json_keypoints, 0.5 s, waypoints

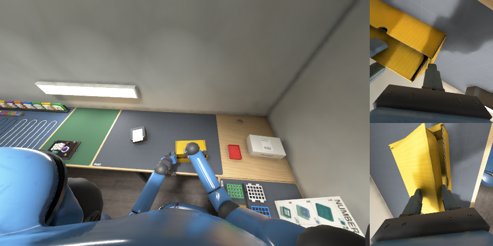R 491 39 112, 36 8 -93, -91 -19 -37, 48. L 470 152 87, 75 -11 -65, -18 92 -35, 0. Base. Camera 103 12 925, 62 10 -78, 16 -99 0
{"right": {"points": [447.7, 29.5, 223.0, 521.9, 45.5, 124.2, 460.4, 32.7, 99.1]}, "left": {"points": [379.5, 165.2, 165.0, 467.9, 161.6, 83.3, 471.4, 143.2, 90.4]}, "base": [0.0, 0.0, 0.000]}

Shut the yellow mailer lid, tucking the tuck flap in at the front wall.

{"right": {"points": [448.9, 29.3, 221.5, 520.5, 44.8, 120.9, 460.0, 32.3, 97.6]}, "left": {"points": [381.1, 164.6, 158.4, 468.1, 161.5, 75.2, 471.7, 143.0, 82.1]}, "base": [0.0, 0.2, 0.000]}
